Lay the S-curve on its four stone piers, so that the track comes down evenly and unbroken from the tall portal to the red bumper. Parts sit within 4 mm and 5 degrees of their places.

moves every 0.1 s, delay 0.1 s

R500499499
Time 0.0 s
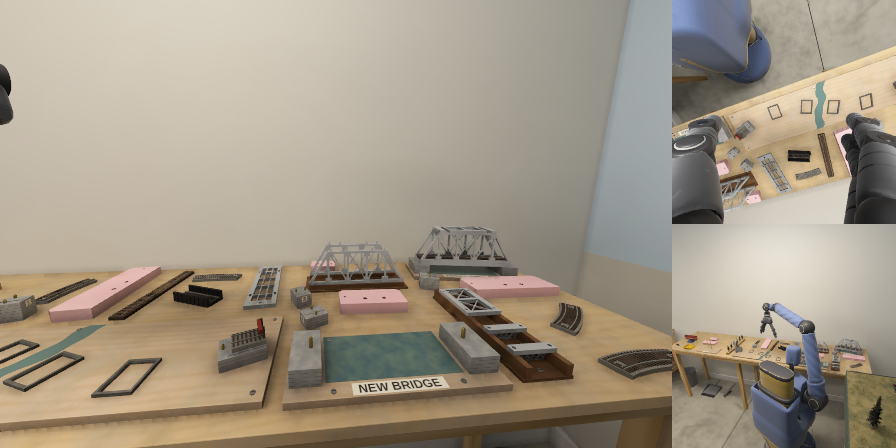C510 R413487302500600499405500532152t500408677i515590678m485590678e522440252 E518509

R500498499
R500496499e500497500
R500493499e500493499
R500489498e500489500
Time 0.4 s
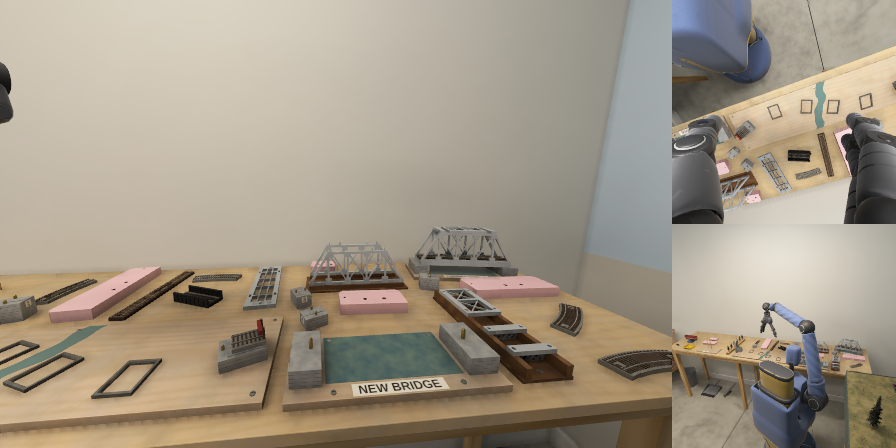C510 R413487302500600499405500532152t500408677i515590678m485590678e522441252 E518509

R500486498e500486500
R500483499e500483500
R500480499e500481501
R500477499e500480502
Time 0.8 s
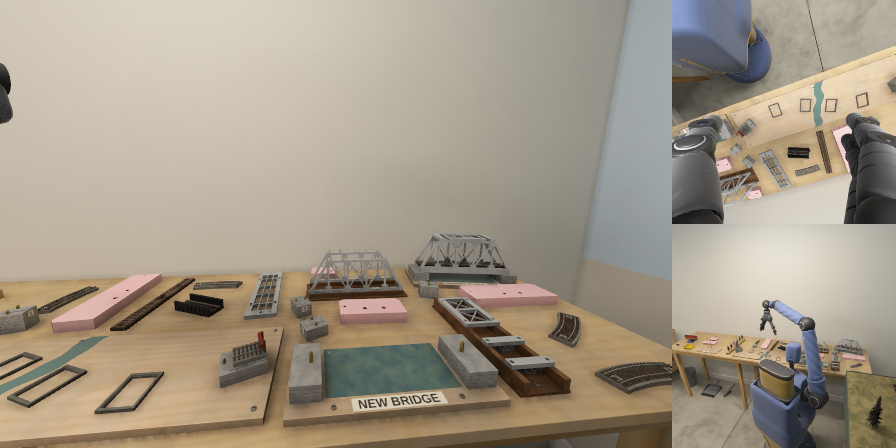C510 R413487302500600499405500532152t500408677i515590678m485590678e522441252 E518509

R500474499e501480503
R500475499e501480504
R500476498e500479502
R499477498e500478500
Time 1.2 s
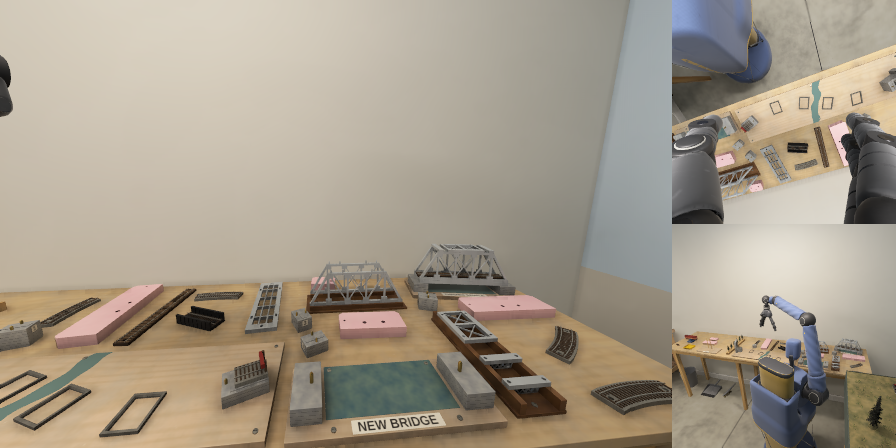C510 R413486302500600499405500532152t500408677i515590678m485590678e522442253 E518509

R499478498e500479500
R500479499e500480501
R500478499e500480501
R500477499e500479501
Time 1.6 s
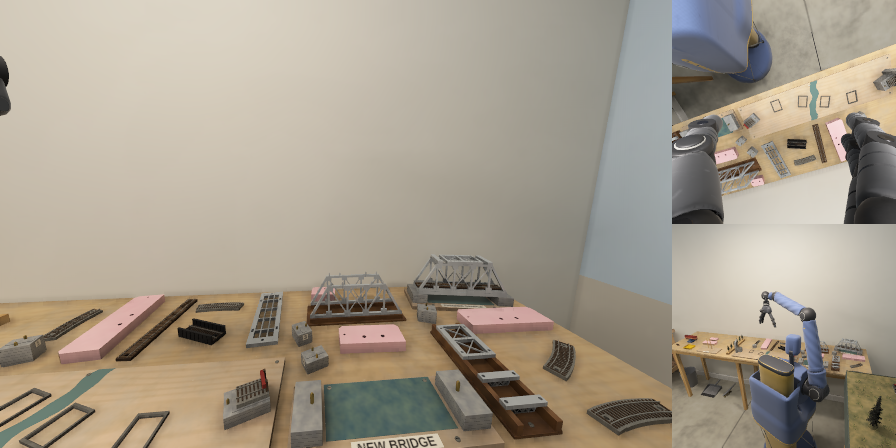C510 R413486302500600499405500532152t500408677i515590678m485590678e522442253 E518509

R500479498e500479500
R500479498e500479500
R500479499e500479500
R500477499e500479501
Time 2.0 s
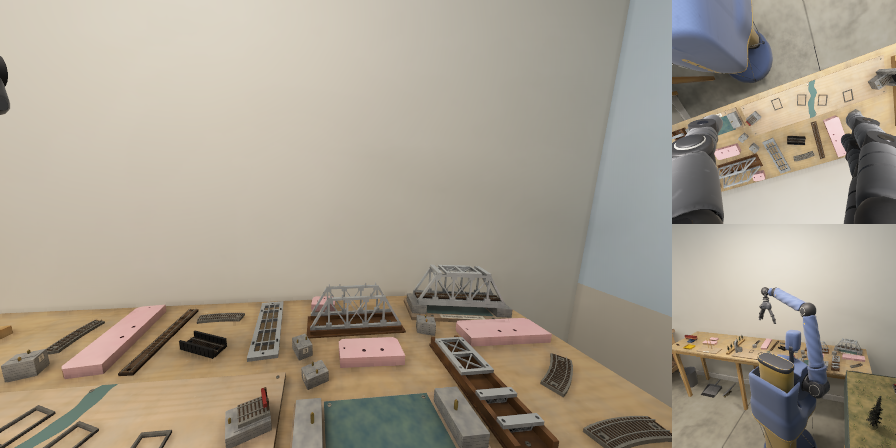C510 R413486302500600499405500532152t500408677i515590678m485590678e522442253 E518509

R500478499e500479501
R500479498e500479500
R500480498e500479499
R500477498e500480501
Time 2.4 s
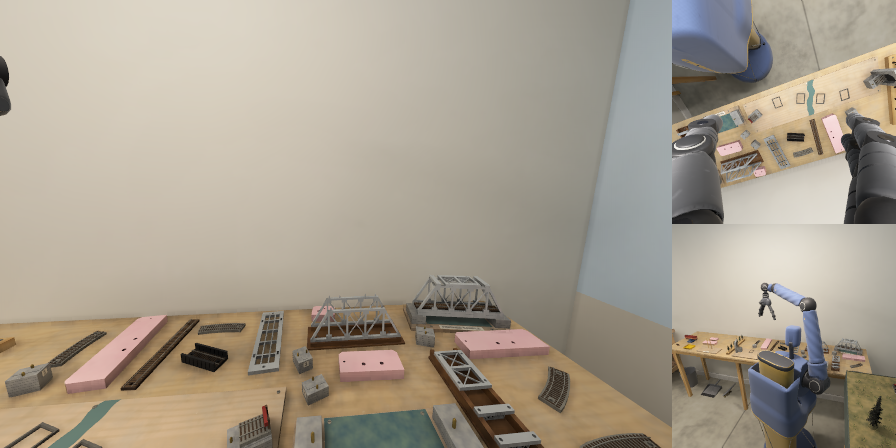C510 R413486302500600499405500532152t500408677i515590678m485590678e522442253 E518509

R500477499e500480502
R500478499e500479501
R500480499e499479499
R499480498e499479499
